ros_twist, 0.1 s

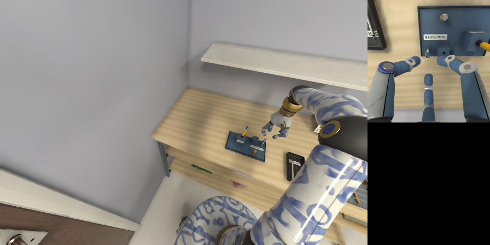R 599 -60 123, -1 0 -100, 50 87 0, 36, tips 0 -26 147, 23 13 147, -23 13 147. Base. Camera 12 183 694, 61 28 -74, 41 -91 0

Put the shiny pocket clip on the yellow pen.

twist: {linear: {x: -0.002, y: 0.005, z: -0.069}, angular: {x: 0.00, y: 0.00, z: 0.00}}
gripper: {position: 0.036}
thumb: {thumb_x: 0.000, thumb_y: 0.000, thumb_z: 0.000}
index: {index_x: 0.000, index_y: 0.000, index_z: 0.000}
middle: {middle_x: 0.000, middle_y: 0.000, middle_z: 0.000}
cmd_vel: {linear: {x: 0.000, y: 0.000}, angular: {z: 0.00}}
